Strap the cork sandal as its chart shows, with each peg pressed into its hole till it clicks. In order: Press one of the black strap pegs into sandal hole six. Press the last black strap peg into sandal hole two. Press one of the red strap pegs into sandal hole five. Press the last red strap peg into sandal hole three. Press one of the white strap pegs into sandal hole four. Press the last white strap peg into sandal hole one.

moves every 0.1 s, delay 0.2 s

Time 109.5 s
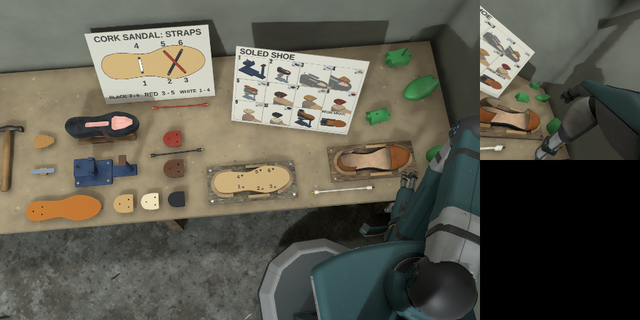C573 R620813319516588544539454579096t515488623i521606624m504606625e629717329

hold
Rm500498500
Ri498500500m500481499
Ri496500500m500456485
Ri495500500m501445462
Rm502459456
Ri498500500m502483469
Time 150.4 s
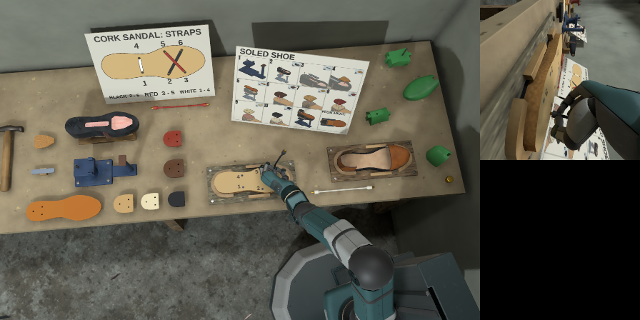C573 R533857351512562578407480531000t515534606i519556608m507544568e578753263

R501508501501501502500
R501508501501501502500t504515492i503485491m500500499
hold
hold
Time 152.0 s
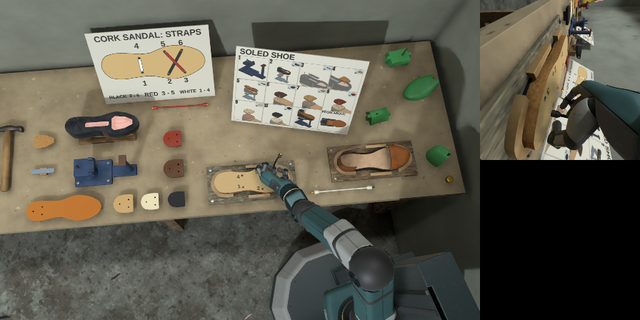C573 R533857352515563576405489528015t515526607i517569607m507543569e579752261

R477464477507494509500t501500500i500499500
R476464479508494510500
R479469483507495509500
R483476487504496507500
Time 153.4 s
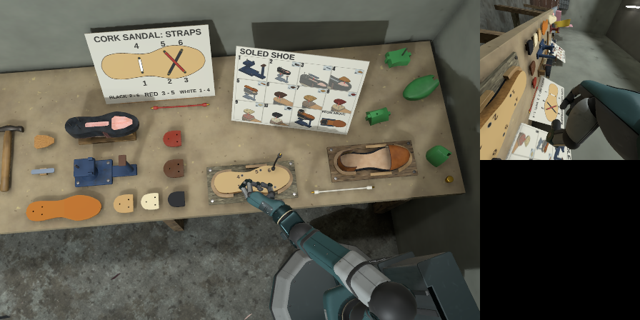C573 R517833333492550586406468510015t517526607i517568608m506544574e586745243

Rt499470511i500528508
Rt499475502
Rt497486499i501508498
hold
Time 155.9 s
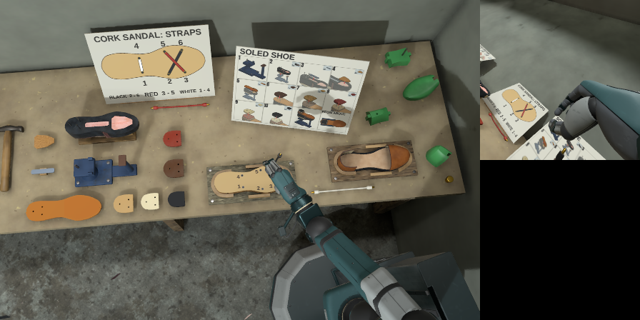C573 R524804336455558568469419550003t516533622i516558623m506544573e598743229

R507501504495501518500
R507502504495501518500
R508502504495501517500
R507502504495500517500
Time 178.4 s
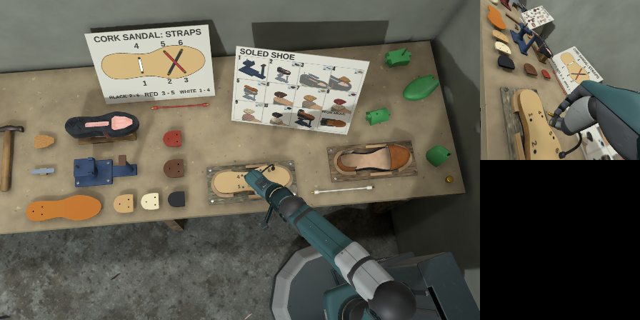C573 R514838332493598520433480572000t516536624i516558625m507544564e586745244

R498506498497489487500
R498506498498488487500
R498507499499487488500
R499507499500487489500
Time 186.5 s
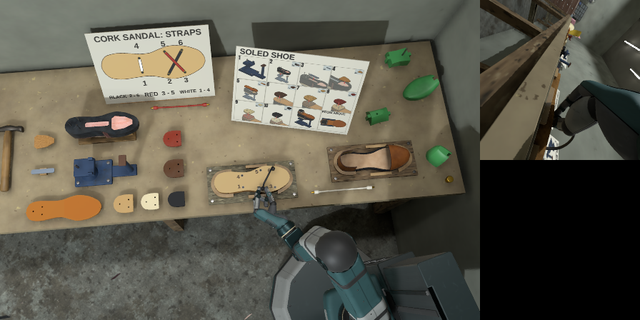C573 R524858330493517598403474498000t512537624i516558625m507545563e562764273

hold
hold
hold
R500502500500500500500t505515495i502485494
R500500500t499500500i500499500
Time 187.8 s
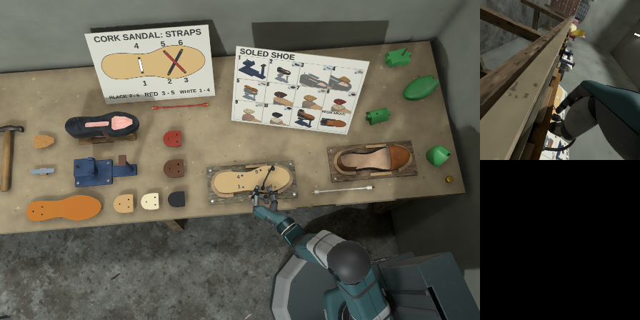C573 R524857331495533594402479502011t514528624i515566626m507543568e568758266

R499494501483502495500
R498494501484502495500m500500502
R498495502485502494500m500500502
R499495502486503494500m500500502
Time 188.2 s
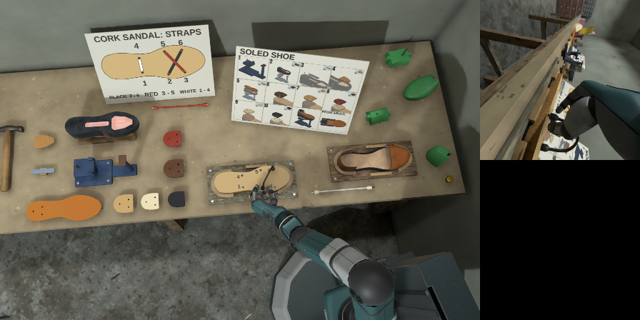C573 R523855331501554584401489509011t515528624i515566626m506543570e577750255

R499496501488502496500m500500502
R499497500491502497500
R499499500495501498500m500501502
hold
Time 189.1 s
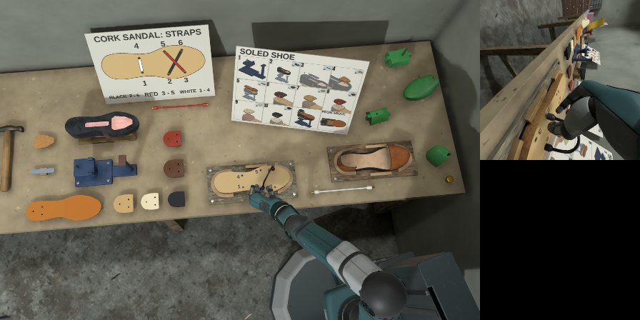C573 R523854331510571570401500514011t515528624i515566626m506543574e582747248

Rt500503500i500494500
Rt500503500i500494500
Rt500503501i501494500
Rt500499500i500498499
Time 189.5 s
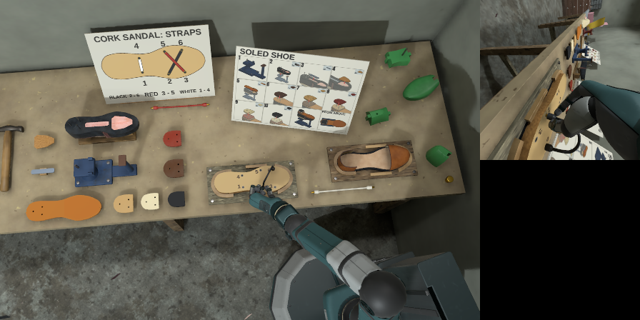C573 R523854331510571570401500514003t515533624i516558626m506543574e582747249

Rt501510496i502488495m500500499
Rt502522491i504477489m500500497
Rt504531486i506470484
Ri506469483m500500497
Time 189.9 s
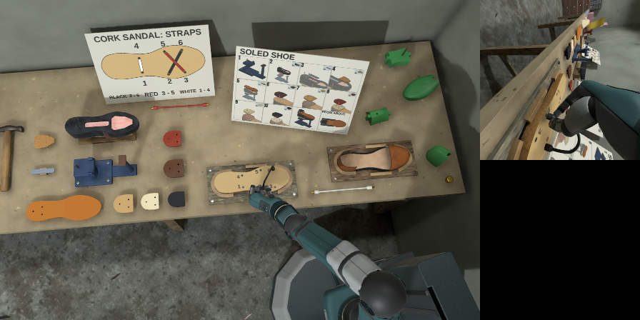C573 R523854331510571570401500514000t515534624i516554625m506544574e582747249

Rt504532484i506467480m500500497
Rt504532484m500500497
Ri507466480m500500497
R501501499500500501500t504532484m500500497
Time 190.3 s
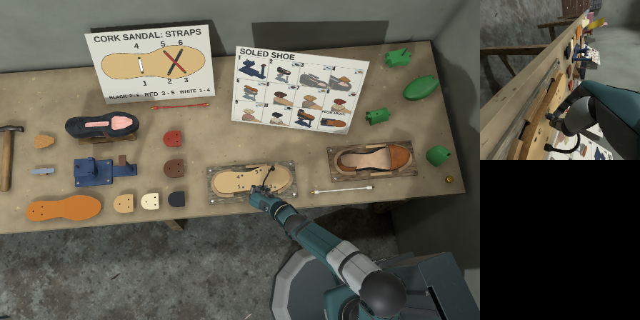C573 R523854331510570570401500514000t515536623i517554625m506544570e582747249

R501502498500502504500
R501504498500504507500t504533484m500500497
R502505498501504509500t504529487i506470484m500500497
R501507498501504509500t503524491i505474488m500501498
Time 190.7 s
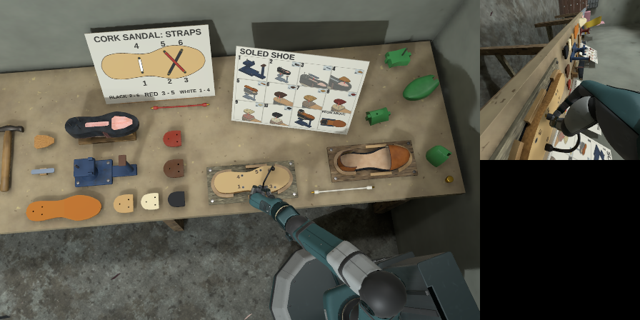C573 R523854331508571570401495516000t515536623i516553625m506544566e582747249

R501508498501503508500t503519493i504478491m500501500
R501509499501503507500t503515496i503483494m500500501
R501510499501502506500t504510498i502487496m500500503
R501511499500502505500
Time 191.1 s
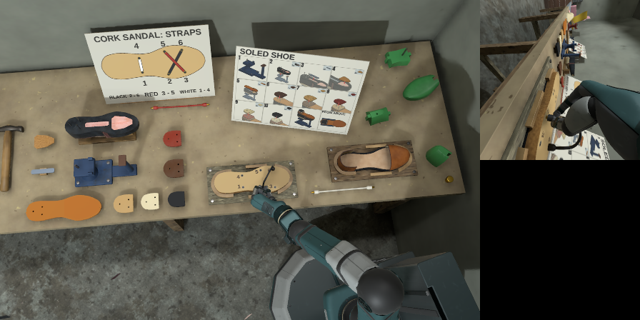C573 R523854331503569572404482521000t512537623i516555626m506545564e581747250

R501511500500502504500t506511497i503483494m500500503
R501511500500502504500t507512496i503481493
R500509500500501504500t508513496i504479493
R500509500500501503500
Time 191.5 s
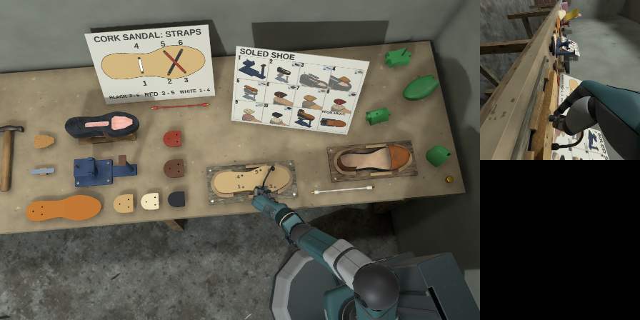C573 R523856330499568574407473523000t509538623i516557627m506544568e579749253

R500508500500501502500t508514496i502478492
Rt508510498i495486495
Rt508504500i494491497
R500506502
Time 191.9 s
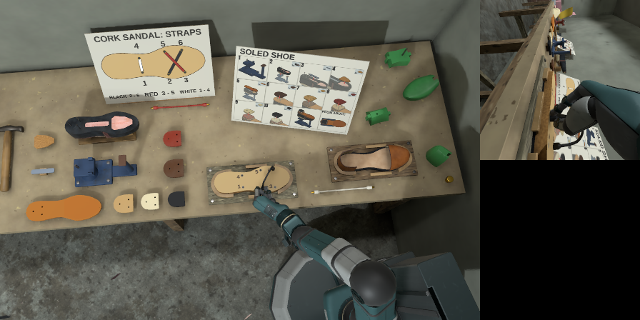C573 R523856330497567575408468524000t508539623i524552626m506544568e578749255

Rt512506500m500499502
Rt511506499
R501502501t511503500i500496499m500500502
R501500501499500499500t510495501i499506500m500500503
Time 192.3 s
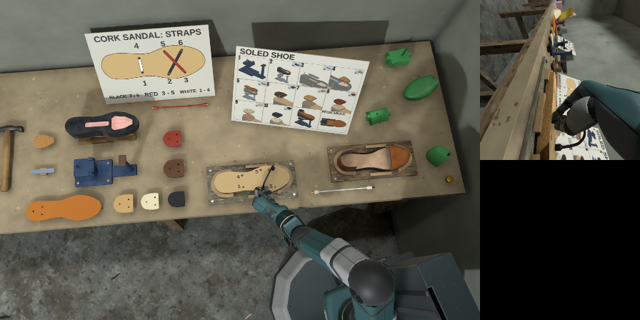C573 R523857329497567574408469524000t504537623i517553626m506544569e577750255

R500496503499499495500t509491501i499514500m500500504
R500493505498497489500t505490501i498516500
R499494504497496486500t503492500i498516498
R498495499496495487500t501497500i500505498
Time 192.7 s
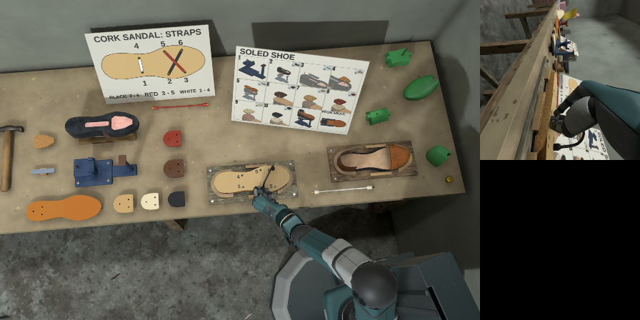C573 R523856330500568573406475523006t514531624i516561627m506543573e579749253

R497494488498495492500i500499499
R495490478499495497500
R491480477499495499500i500498500
R486471481498495499500
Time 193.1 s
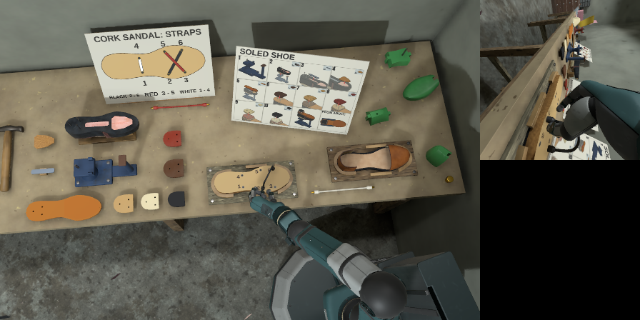C573 R523854327505570571402490516015t515526624i515569625m506543574e582747248

R484470485498495499500i500499500
R485471489498496499500
R488476491498497499500
R491482493
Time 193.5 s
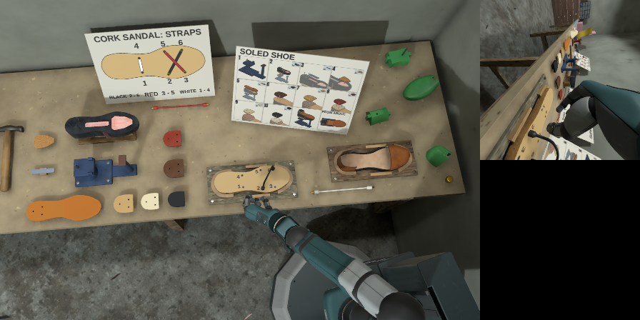C573 R517842319501572570401492509015t515526624i515568625m506543574e590744238

R494491496499499500500
R497497499
hold
R500500500
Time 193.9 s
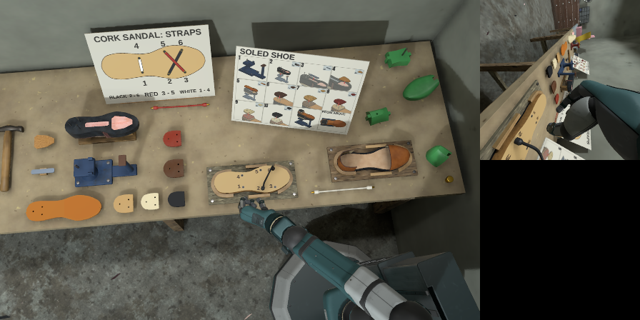C573 R514835317500573568400493507015t515526624i515568625m506543574e594743233

hold
Rt500496501i500505501
Rt499485502i499518502
Rt500472501i500526501
Rt500470498i500530497
Rt501476496i501521496
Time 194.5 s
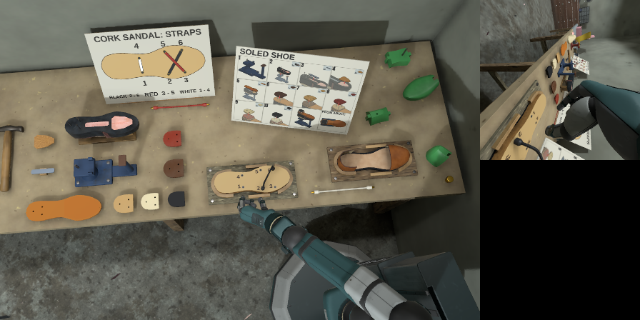C573 R514835317500573568400493507030t515517626i515580627m506543574e594743233

hold
hold
Ri500501500
hold
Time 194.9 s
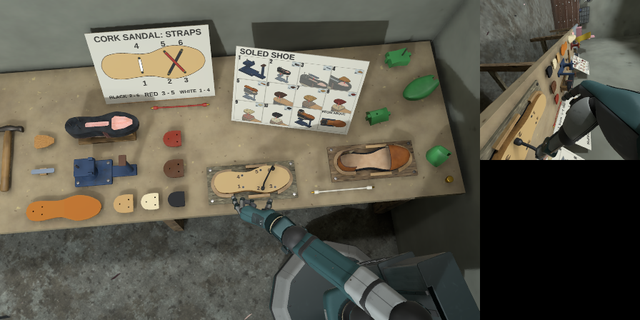C573 R514835317500573568400493507070t516489623i515605624m506543574e594743233

hold
hold
R500490500t500504502i500498501
R499480501t500516501i500488502
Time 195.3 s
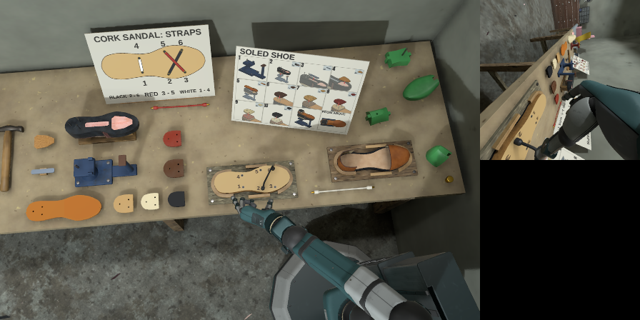C573 R514835317500573568400493507072t516488623i515606624m506543574e594743233

R499478501t500517498
R499481501t500513496i500487498
R500489500t500509491i500489492
R500496500t500511485i500488484
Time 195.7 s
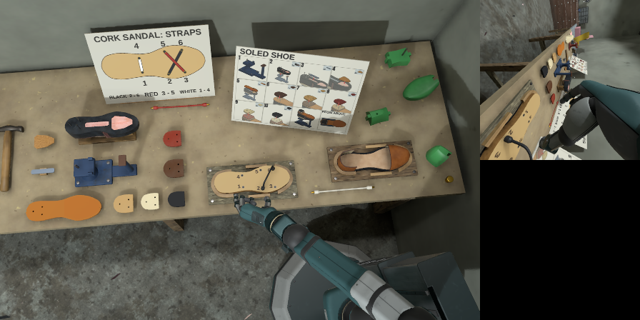C573 R513828318500573568400493507050t516504623i515594626m506543574e596743230

Rt501512487i501489485
Rt500510491i501491490
Rt500505498i500497501m500500499
Rt500502499i500497499m500500501
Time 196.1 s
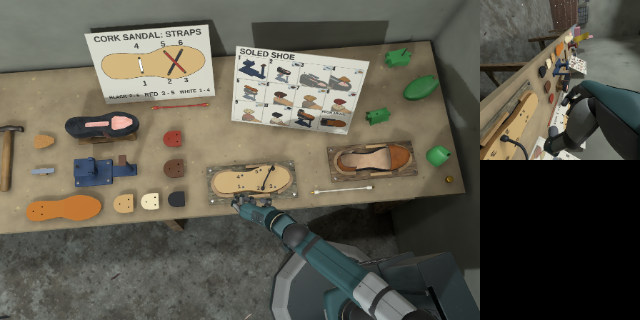C573 R513826318500573568400493507028t516517608i516577609m506543574e598743229

Rt500505498i501494497m500500499 B503500499
Rt501512496i502487493m500500497 B509500497
Rt500499500i500499500m499500500 B515500494
Ri499505502m500500501 B521500492
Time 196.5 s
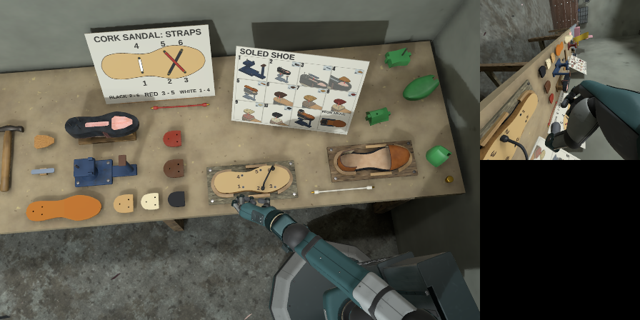C573 R513826318500573568401493507019t516523606i517571607m506543574e597743229

Rm500500502 B527500490
B532500488
B537499486
B543499484
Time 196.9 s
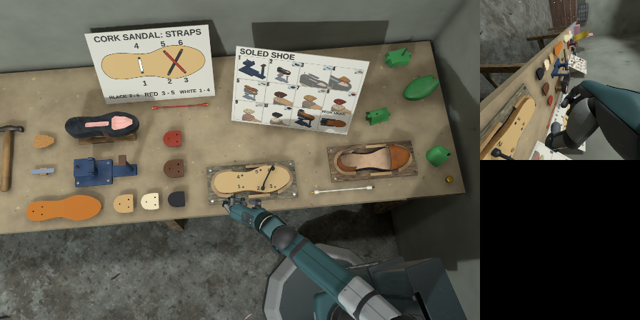C573 R505826316501573568401493509022t516521606i517573608m506543574e589743227

B547499484
B551499482
B556499480
B560499479
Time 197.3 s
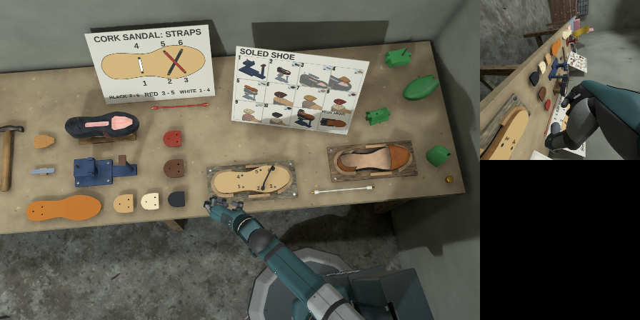C573 R491826316505573568401493515023t516521606i516573608m506543574e571743222

B563499477
B565498476
B567498475
B569498476
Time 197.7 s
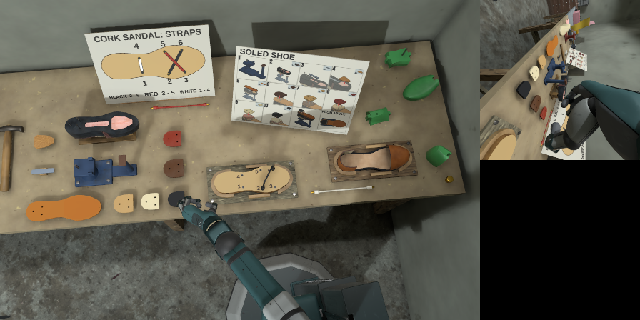C573 R471826315509573568403493521023t516521606i516573608m506543574e545743216

B571498476
B573498475
B573498474
B572498474
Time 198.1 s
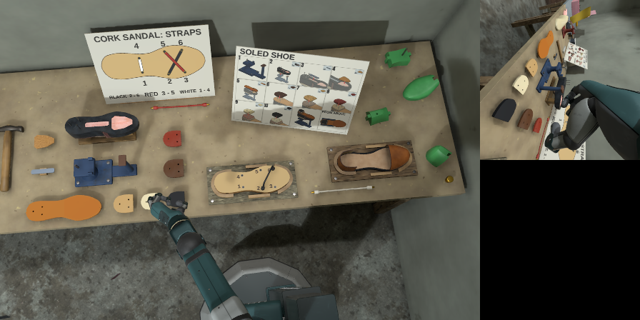C573 R449826317515573567405493529023t516521606i516573608m506543574e515743213

B572498475
B571498475
B569498476
B567499477
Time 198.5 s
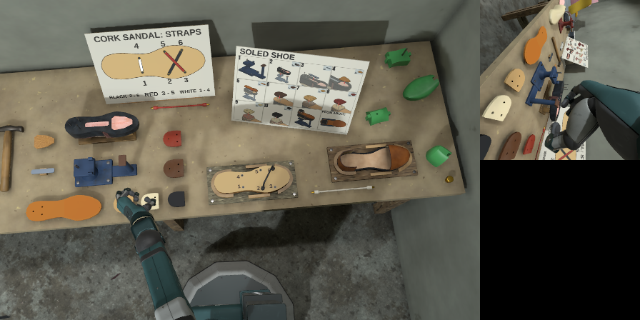C573 R426826321520573565407493537023t516521606i516573608m506543574e483743211

B565499477
B562499476
B559499478
B555499480
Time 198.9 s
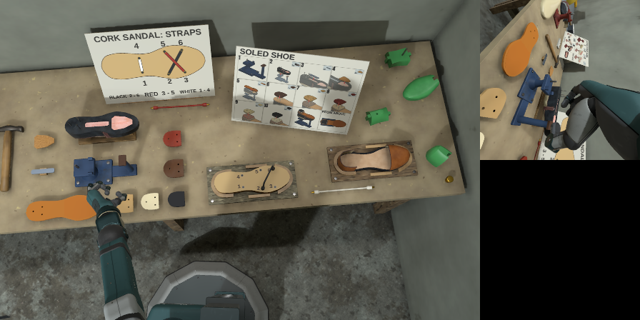C573 R404826325525573563410493543023t516521606i516573608m506543574e453743212

B551499481
B546499483
B541499485
B537499487
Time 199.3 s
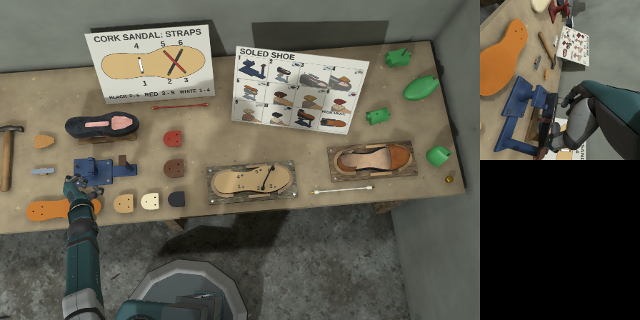C573 R387826330529573562413493549023t516521606i516573608m506543574e428743214

B532499489
B526500492
B520500495
B514500495
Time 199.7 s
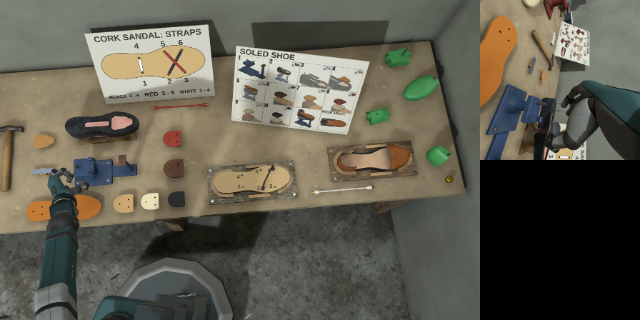C573 R377826334531573561415493552023t516521606i516573608m506543574e412743216

B508500495
hold
hold
hold
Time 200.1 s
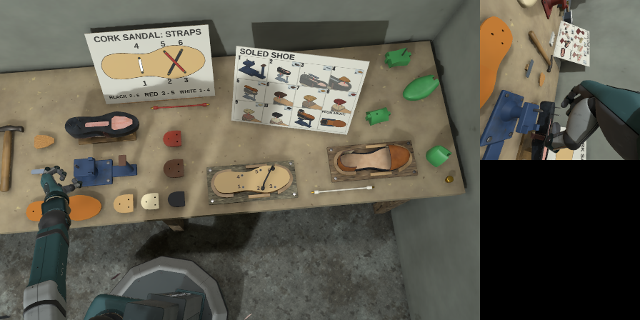C573 R373826335532573560415493553023t516521606i516573608m506543574e405743218

hold
R514500511499504500500 B500500500
R529500523499508500500
R537500530499510500500
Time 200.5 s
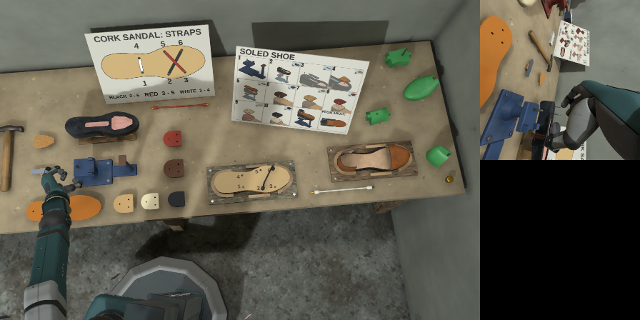C573 R373826335532573560416493553023t516521606i516573608m506543574e405743218

R542500532498511500500
R544500533498512501500
R545500534499511501500
R545500533499510500500
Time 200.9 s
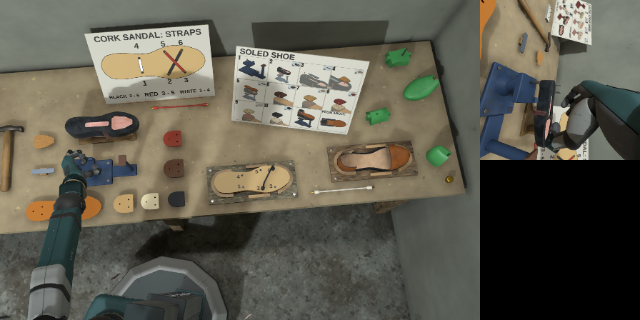C573 R390826348541575552425494566023t516521606i516573608m506543574e404744226

R545501533499510500500
R545503533499509500500
R545506533499509500500
R544509532499509501500
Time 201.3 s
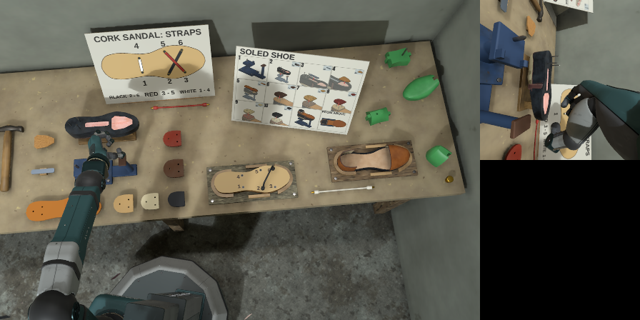C573 R409827363547577543437495577023t516521606i516573608m506543574e405746238

R544511532499508501500
R543515532499507500500
R542517531499507500500
R541520530499507501500
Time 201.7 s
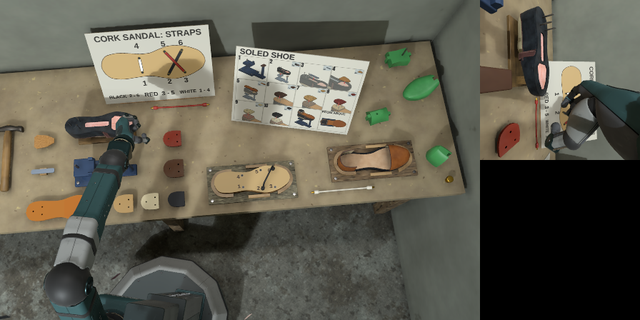C573 R428831376551578535447497585023t516521606i516573608m506543574e409751253

R541522530499506501500
R540524530499506500500
R539524529500505500500
R539524529500505500500
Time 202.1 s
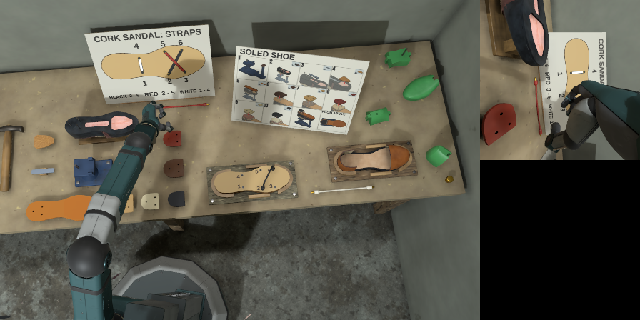C573 R445840390553580528456499590023t516521606i516573608m506543574e416761269

R539524529500505501500
R537524528499505501500
R535522527499504500500
R529518523500503500500
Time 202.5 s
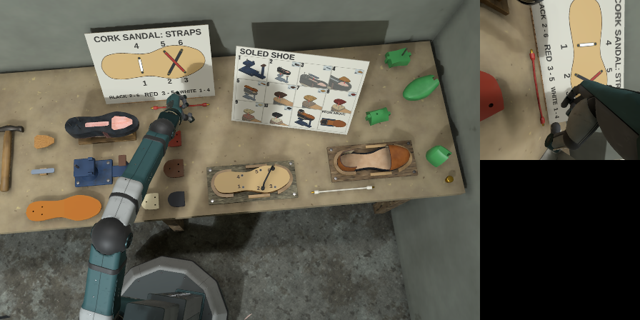C573 R462851402554581522463500593023t516521606i516573608m506543574e423776283

R522514517501503500500
R511507508
R504502502
hold
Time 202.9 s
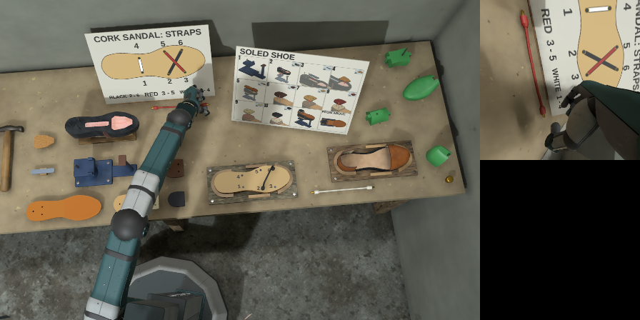C573 R474858411554582519467500595023t516521606i516573608m506543574e430794292

R500500500500500500500
hold
hold
R500513501
R500526501t500504499i500496499m500500499
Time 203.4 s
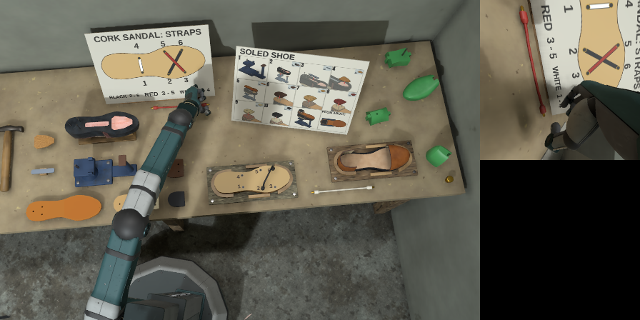C573 R474858411555582519468500595023t516521606i516573608m506543574e430796292

R500527501t500501500i500499500m500500501
R500519500t501505499i501495498m500500499
R500510499t500499500i500500501m500500501
Rt500503499i500496499m500500499
